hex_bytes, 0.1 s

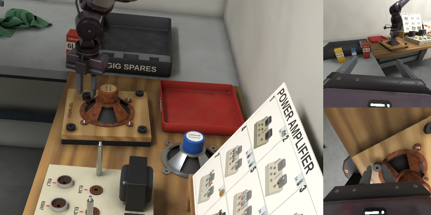R -145 778 1292, 0 100 0, 96 0 -29, 30. L -502 678 1590, 93 15 -34, -35 8 -93, 110. Base. Camera 840, 5 53 84, 100 -10 0

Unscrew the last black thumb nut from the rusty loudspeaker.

7F78037FD7F97FAABDB98800800800800800800000800800800
